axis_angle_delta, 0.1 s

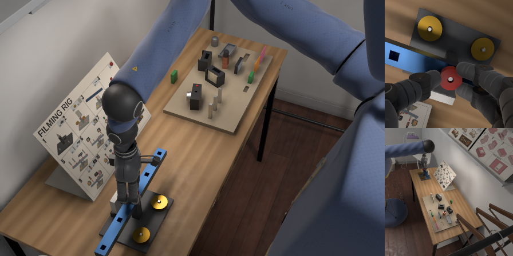R 588 166 146, 0 0 -100, -56 83 0, 18, tips 0 -21 176, 15 19 177, -15 20 177. Base. Camera 21 590 1156, 43 -52 -73, -77 -64 0

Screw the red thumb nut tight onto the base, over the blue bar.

position: -0.1 0.2 0.1; rotation: 0.00 0.01 -1.00 8.5; gripper: 0.4; thumb: 0.0 1.6 -0.6; index: 0.0 -1.1 -0.4; middle: 0.0 -1.2 -0.5
base: 0.0 0.0 0.0
